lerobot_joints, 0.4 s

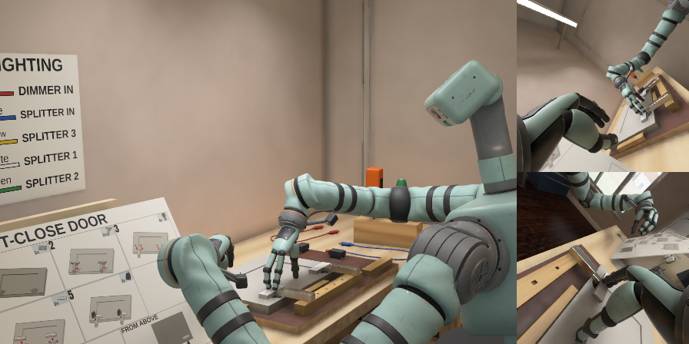R joints 89 31 -56 86 116 -80 -1, 510 75 60, 0 2 -100, -4 100 2, 80, tips 12 -7 104, 18 85 106, 3 87 105. L joints 26 52 26 107 140 -92 -13, 479 307 147, 29 -57 -77, -34 69 -64, 22, tips 13 -22 104, 18 -56 105, 4 -57 106. Torso joints 163. Base. Camera -233 1136 490, 60 -79 -15, -80 -60 -2
{"right_j1.pos": 89.1, "right_j2.pos": 31.1, "right_j3.pos": -56.1, "right_j4.pos": 85.8, "right_j5.pos": 116.2, "right_j6.pos": -80.0, "right_j7.pos": -1.1, "right_grip.pos": 100, "right_thumb_x.pos": 12.5, "right_thumb_y.pos": -6.8, "right_thumb_z.pos": 104.4, "right_index_x.pos": 17.7, "right_index_y.pos": 85.1, "right_index_z.pos": 105.6, "right_middle_x.pos": 2.9, "right_middle_y.pos": 86.9, "right_middle_z.pos": 104.7, "left_j1.pos": 25.8, "left_j2.pos": 52.3, "left_j3.pos": 26.2, "left_j4.pos": 106.9, "left_j5.pos": 140.3, "left_j6.pos": -91.6, "left_j7.pos": -13.4, "left_grip.pos": 27, "left_thumb_x.pos": 12.9, "left_thumb_y.pos": -22.3, "left_thumb_z.pos": 104.5, "left_index_x.pos": 17.7, "left_index_y.pos": -56.2, "left_index_z.pos": 104.9, "left_middle_x.pos": 3.5, "left_middle_y.pos": -56.5, "left_middle_z.pos": 105.6, "t1.pos": 163.4, "forward.pos": 0.0, "left.pos": 0.0, "turn_left.pos": 0.0}

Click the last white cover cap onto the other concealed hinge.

{"right_j1.pos": 88.6, "right_j2.pos": 30.5, "right_j3.pos": -56.6, "right_j4.pos": 85.2, "right_j5.pos": 115.7, "right_j6.pos": -80.0, "right_j7.pos": -1.5, "right_grip.pos": 99, "right_thumb_x.pos": 12.5, "right_thumb_y.pos": -6.9, "right_thumb_z.pos": 104.6, "right_index_x.pos": 17.7, "right_index_y.pos": 85.5, "right_index_z.pos": 105.7, "right_middle_x.pos": 3.3, "right_middle_y.pos": 85.1, "right_middle_z.pos": 105.4, "left_j1.pos": 26.0, "left_j2.pos": 52.3, "left_j3.pos": 26.1, "left_j4.pos": 106.5, "left_j5.pos": 140.4, "left_j6.pos": -91.7, "left_j7.pos": -13.5, "left_grip.pos": 27, "left_thumb_x.pos": 13.0, "left_thumb_y.pos": -22.0, "left_thumb_z.pos": 104.5, "left_index_x.pos": 17.8, "left_index_y.pos": -56.4, "left_index_z.pos": 104.9, "left_middle_x.pos": 3.5, "left_middle_y.pos": -56.6, "left_middle_z.pos": 105.9, "t1.pos": 162.9, "forward.pos": 0.0, "left.pos": -0.2, "turn_left.pos": 0.0}
